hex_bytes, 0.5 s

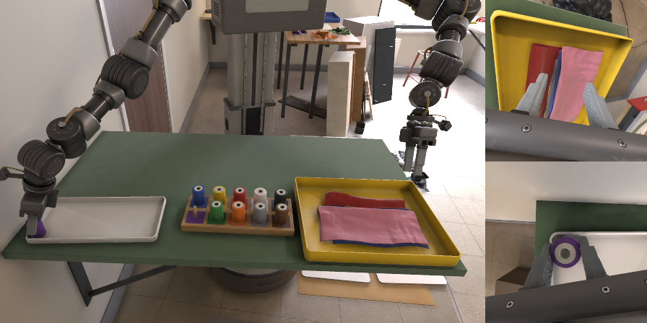R -538 616 615, -36 93 -9, -24 0 97, 34. L 493 526 759, -8 90 -44, -4 -44 -90, 50. Base. Camera 664, 1 55 83, 100 -1 0

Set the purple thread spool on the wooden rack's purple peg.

8927EB50683080278BB4E8008008008008008008BB800800800
